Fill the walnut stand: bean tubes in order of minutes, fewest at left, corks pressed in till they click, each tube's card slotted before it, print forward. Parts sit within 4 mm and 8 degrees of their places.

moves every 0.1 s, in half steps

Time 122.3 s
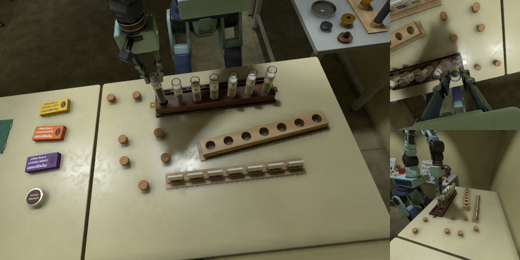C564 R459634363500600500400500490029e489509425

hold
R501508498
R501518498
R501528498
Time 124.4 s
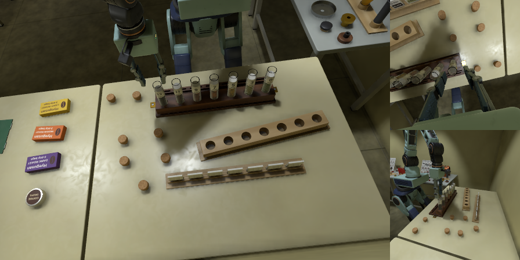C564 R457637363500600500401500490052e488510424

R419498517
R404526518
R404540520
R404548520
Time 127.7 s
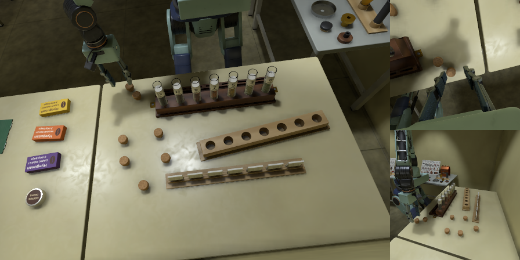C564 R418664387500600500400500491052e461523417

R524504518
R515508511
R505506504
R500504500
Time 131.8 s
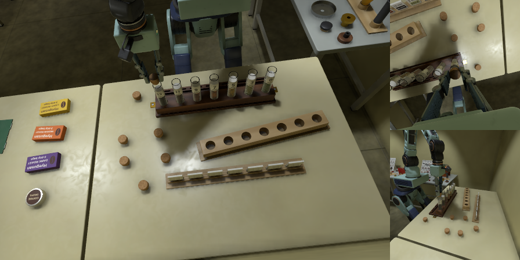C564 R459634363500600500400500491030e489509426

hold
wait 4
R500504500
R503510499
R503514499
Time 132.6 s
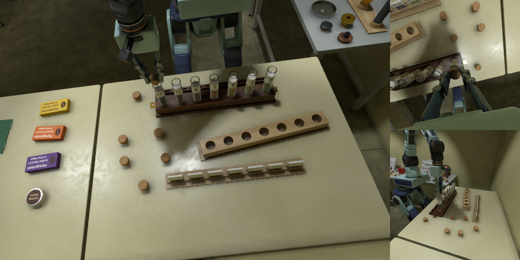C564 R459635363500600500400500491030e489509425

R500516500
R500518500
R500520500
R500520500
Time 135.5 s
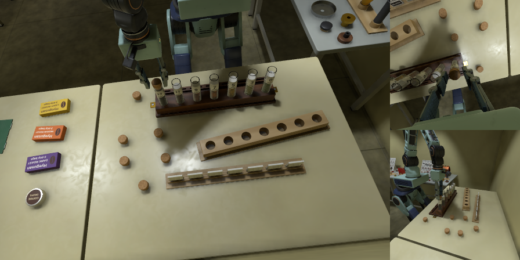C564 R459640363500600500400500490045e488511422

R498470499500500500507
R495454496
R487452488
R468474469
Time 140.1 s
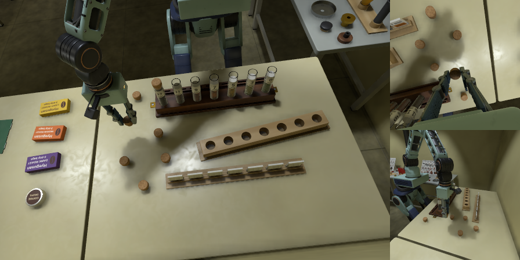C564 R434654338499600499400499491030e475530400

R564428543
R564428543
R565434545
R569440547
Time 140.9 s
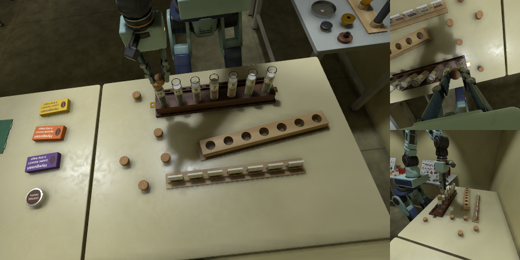C564 R467628360499600499400499491030e493507428

R551518532
R528530517
R511524505
R503512503
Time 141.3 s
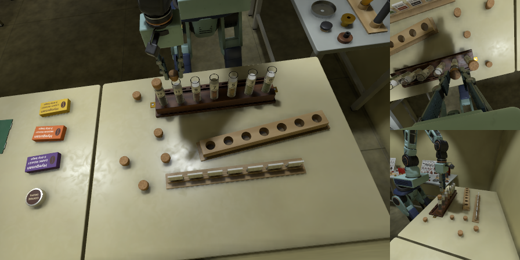C564 R474632365500600500400500490030e495506430

hold
R498502499
hold
hold
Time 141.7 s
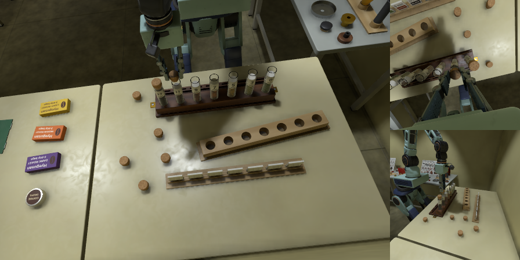C564 R474633365500600500400500490030e495507429

hold
R501506498
R501512498
R501516498
R500516500
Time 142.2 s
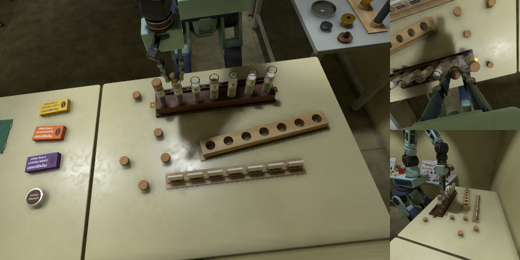C564 R474635364500600500400500490030e495507428

R500518500
R500520500
R500520500
R500518500
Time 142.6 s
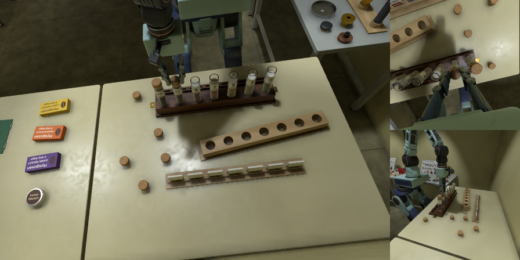C564 R474639364500600500400500490030e494508425

R500520500
R500526500
R499526502
R499520504
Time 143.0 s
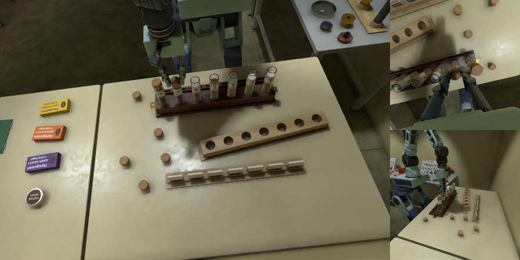C564 R474640364500600500400500490031e494509424

R501506503
R501492503
R499482502
R499474502
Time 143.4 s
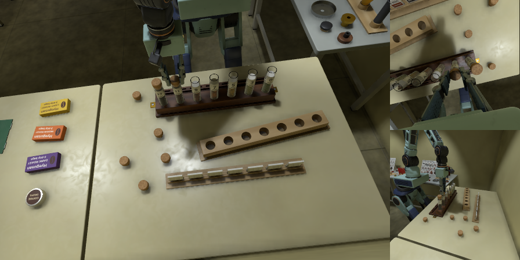C564 R474639364500600500400500490030e494508426

R499482502
hold
R500498500
hold
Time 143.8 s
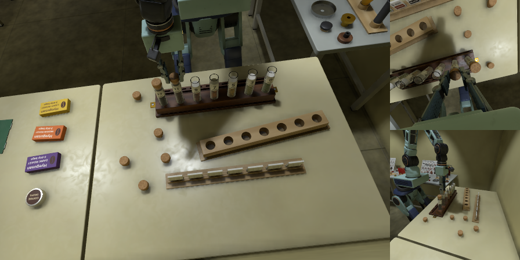C564 R474636364500600500400500490030e495507428

hold
hold
R500510500
R500518500
R500518500
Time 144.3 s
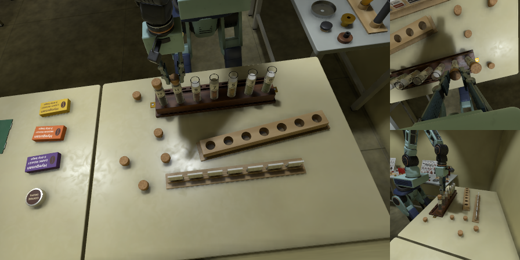C564 R474638364500600500400500490030e494508426

R500512500500500500515
R500508500
hold
hold
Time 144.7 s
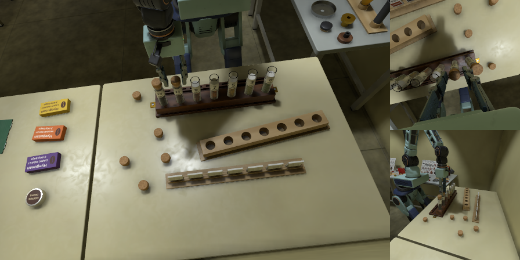C564 R474640364500600500400500490045e494509425

hold
hold
R500484500
R498470499500500500507
R492458491
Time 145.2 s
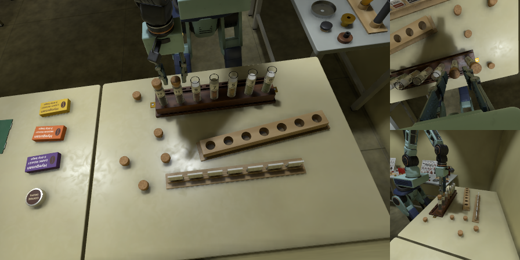C564 R474637364500600500400500490047e494508427

R482458476
R460482452
R443514434
R433536425
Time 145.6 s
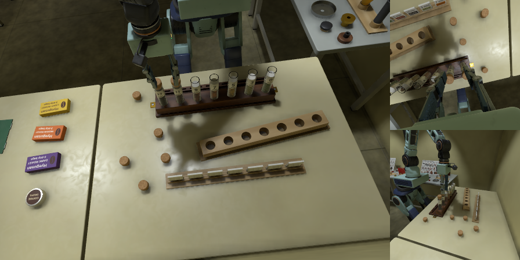C564 R466633355500600500400500491052e492510421

R432542422
R432544422
R434548423
R434548423
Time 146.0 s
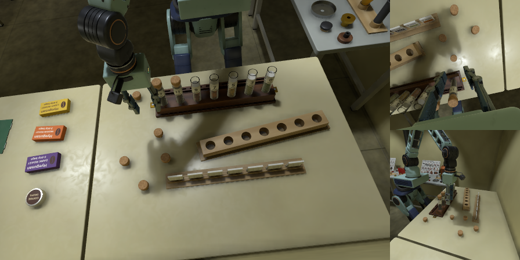C564 R453641341501600501400501490052e483523404

R434548423
R434548423
R434550421
R436548424
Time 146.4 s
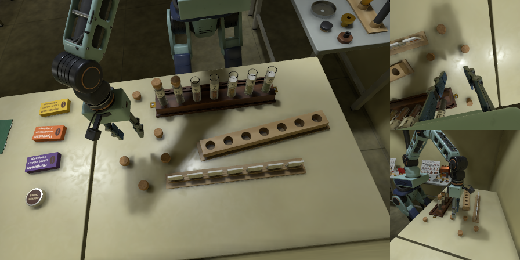C564 R437653322501600501400501491052e474542391

R440548429
R454550446
R471546464
R487530481
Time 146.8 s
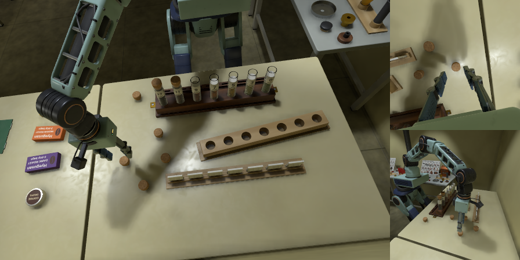C564 R427663311501600501400501491052e466563383

R494518492
R499508497
hold
hold
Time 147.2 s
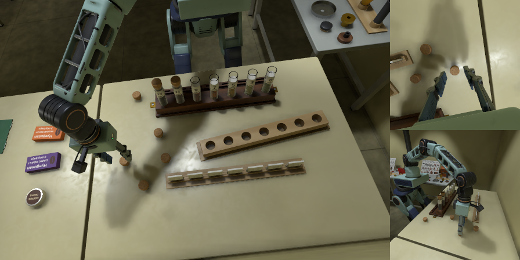C564 R426666310500600500400500491052e466565382

hold
hold
R503510505
R503522509
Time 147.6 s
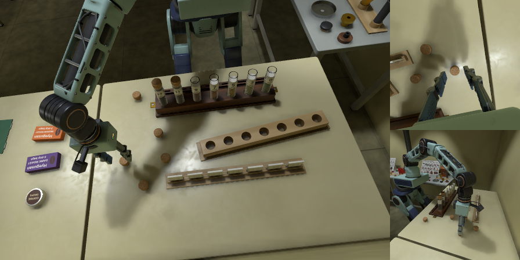C564 R427666310500600500400500491052e466565382

R502534507
R499540502
R498532499
R501518498
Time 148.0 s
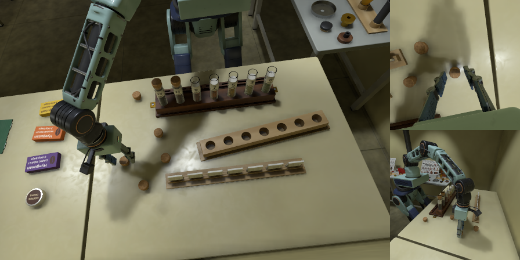C564 R427674311500600500400500491052e465568382

hold
R500502500
hold
R500500500500500500460
R500500500500500500460
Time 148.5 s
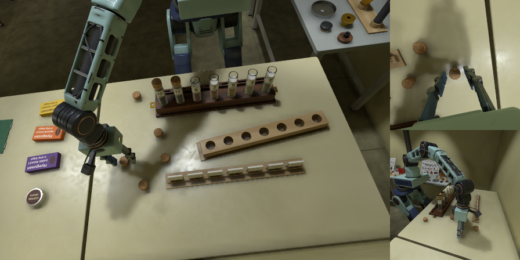C564 R427675311500600500400500491052e465569381

R500500500500498500460
R500500500500500500460
R500500500500500500466
hold
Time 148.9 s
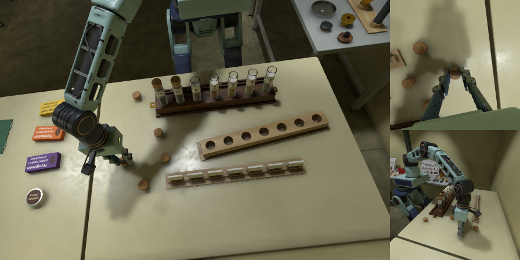C564 R427675311500600500400500490031e465569381

hold
hold
R500486500
R505468506
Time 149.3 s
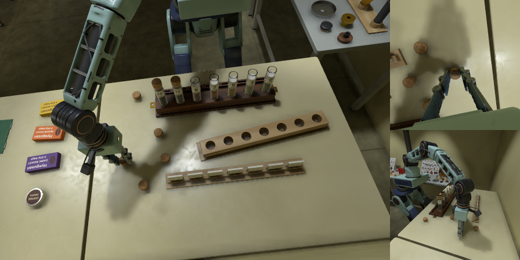C564 R427674311500600500400500490030e465568382

R521448519
R539436535
R556436549
R565442560
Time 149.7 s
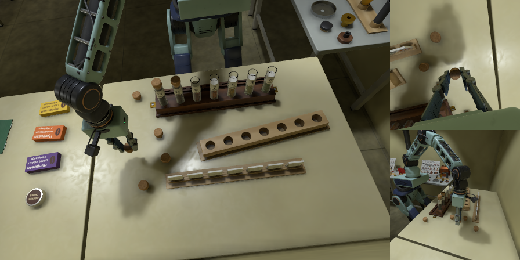C564 R437660319500600499400500490030e471549387

R570446564
R570446564
R572446564
R570446564
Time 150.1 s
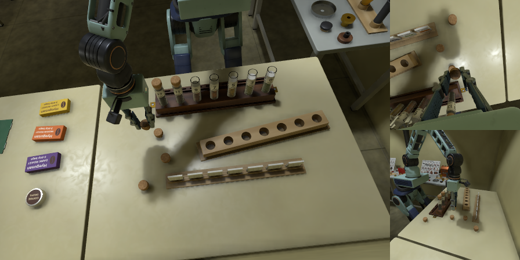C564 R450649331499600499401499490030e481529399

R570446564
R572444564
R573446562
R573450562
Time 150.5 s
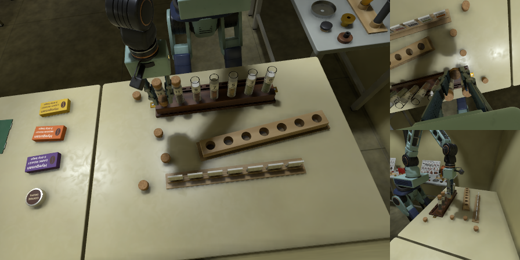C564 R466637345500600499401499490030e491515413

R572454564
R574458567
R574472565
R569490561
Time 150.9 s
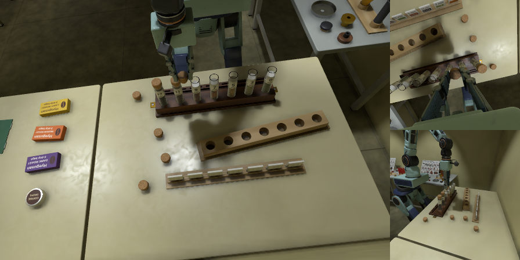C564 R482629360500600499401499490030e497506430

R552512543
R528528523
R510526509
R502514501
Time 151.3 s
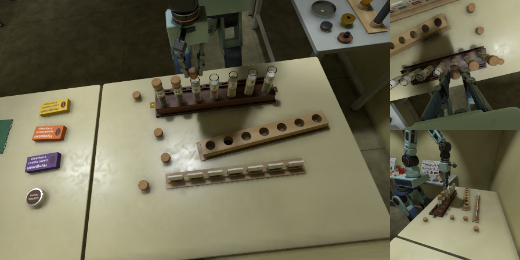C564 R489633366500600500401500490030e499505433

hold
hold
R500500500
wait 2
R503506499
R503510497
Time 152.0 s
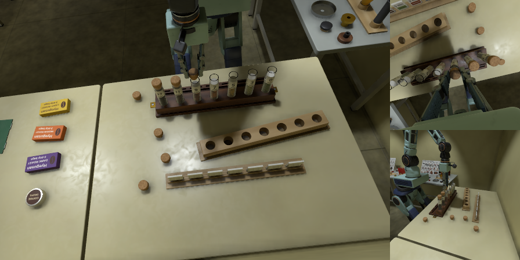C564 R489633366500600500401500490030e499506432

R503514499
R500516500
R500518500
R500520500
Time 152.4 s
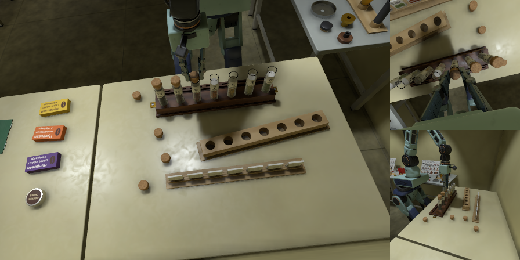C564 R490637366500600500401500490030e499506429

R500520500
R500518500
R500518500
R500524500
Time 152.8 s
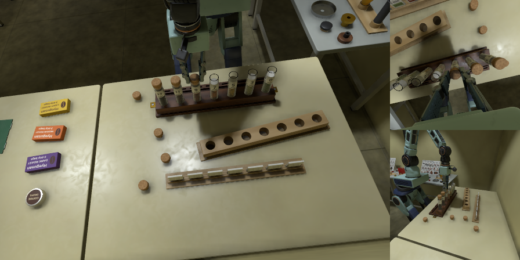C564 R490639366500600499401500490030e499507428

R499524502
R499518502
R499506502
R499494502
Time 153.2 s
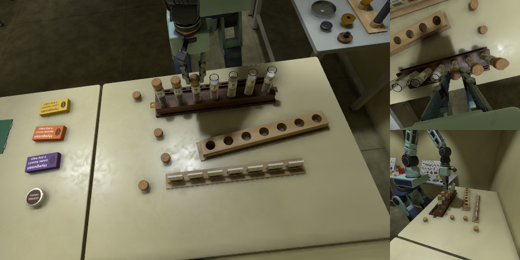C564 R490640365500600499401500490030e499507427

R499482502
R500472500
hold
R500494500
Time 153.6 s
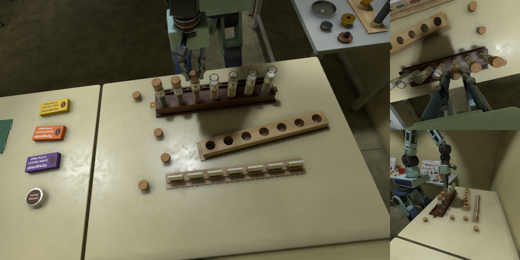C564 R490636366500600500401500490030e499506430

hold
hold
hold
R500508500
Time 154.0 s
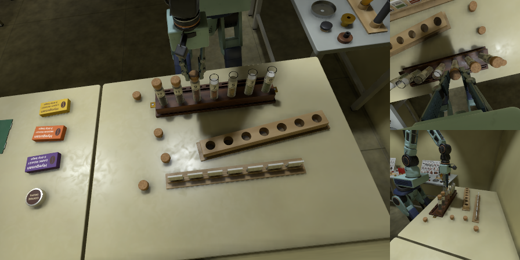C564 R490636366500600500401500490030e499506430

R500516500
R500518500
R500514500500502500514
hold
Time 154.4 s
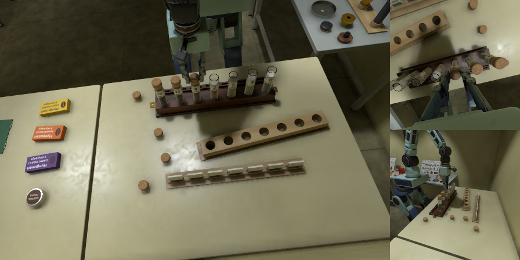C564 R490640366500600500400500491034e499507428

R500502500
hold
hold
hold
R500488500
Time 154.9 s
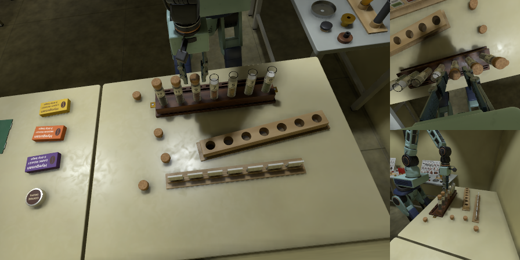C564 R490639366500600500400500491045e499507428

R500472500500500500507
R489456503
R471452506
R442470511
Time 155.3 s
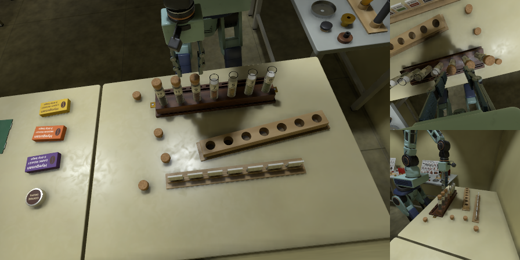C564 R485630367500600500400500491051e499505434

R416494516
R402510518
R396516518
R399524517
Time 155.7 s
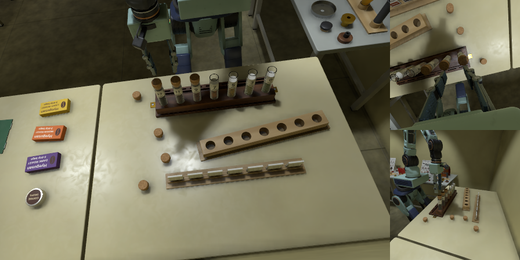C564 R467632370501600500400501491051e493506433

R405536517
R409550518
R414558515
R420568515
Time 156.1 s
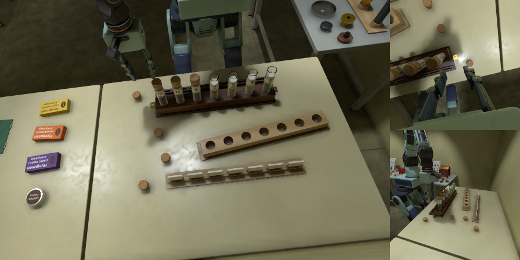C564 R447642374501600500400501491051e484510424

R429574514
R436574510
R447570509
R464560508
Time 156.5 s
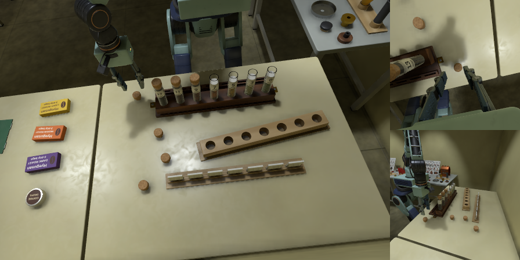C564 R431660377501600501400501491051e472519415

R480548504
R491528501
R498512499
R500502500
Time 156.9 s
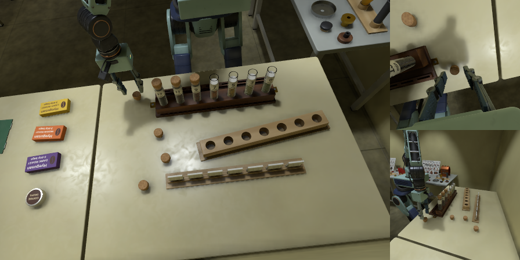C564 R430665377500600500400500491051e467523412

hold
hold
hold
R501510503
R503522505
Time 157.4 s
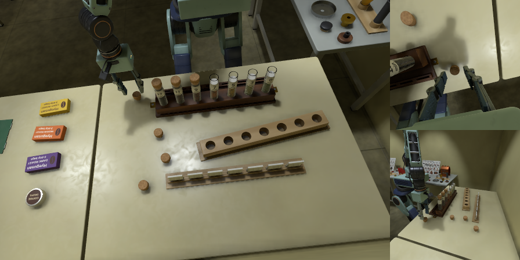C564 R430667378500600500400500491051e467524411

R503534505
R501538503
R500532500
R498520499
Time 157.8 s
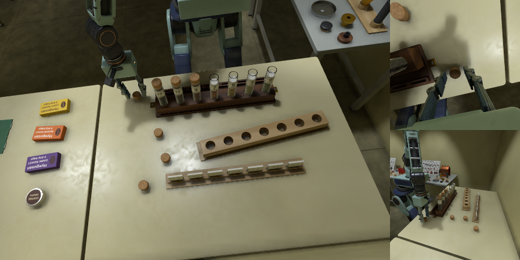C564 R430674378500600500400500491051e464528408

hold
R500502500
R500500500499498502460
R500500500500498500460
